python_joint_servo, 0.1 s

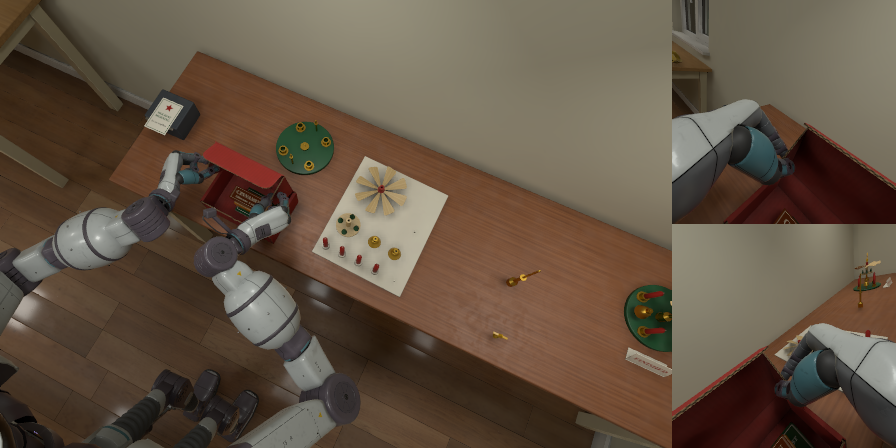R joints 56 27 -55 120 -14 -97 129, 719 -45 977, 69 34 -64, 48 -87 5, 0, tips 24 50 153, 24 74 156, 9 56 79. L joints 44 38 -38 123 -5 -78 118, 729 163 974, 65 -42 -64, -58 -81 -6, 0, tips 24 -46 153, 25 -71 157, 9 -56 79. Torso joints 493. Base. Camera 428 -371 2057, 26 13 -96, 43 -90 0
right.servo_j([0.975, 0.478, -0.960, 2.094, -0.245, -1.685, 2.248])
right.gripper.move(0.000)
right.move_thumb(0.024, 0.050, 0.153)
right.move_index(0.024, 0.074, 0.156)
right.move_middle(0.009, 0.056, 0.079)
left.servo_j([0.770, 0.662, -0.656, 2.153, -0.095, -1.367, 2.065])
left.gripper.move(0.000)
left.move_thumb(0.024, -0.046, 0.153)
left.move_index(0.025, -0.071, 0.157)
left.move_middle(0.009, -0.056, 0.079)
torso.move(0.493)
base.move(0.000, 0.000, 0.000)

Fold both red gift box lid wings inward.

right.servo_j([0.936, 0.499, -0.999, 2.108, -0.341, -1.616, 2.297])
right.move_thumb(0.021, 0.063, 0.148)
right.move_index(0.026, 0.056, 0.150)
right.move_middle(0.009, 0.055, 0.080)
left.servo_j([0.712, 0.678, -0.671, 2.163, -0.189, -1.275, 2.130])
left.move_thumb(0.020, -0.059, 0.149)
left.move_index(0.027, -0.050, 0.150)
left.move_middle(0.009, -0.056, 0.078)
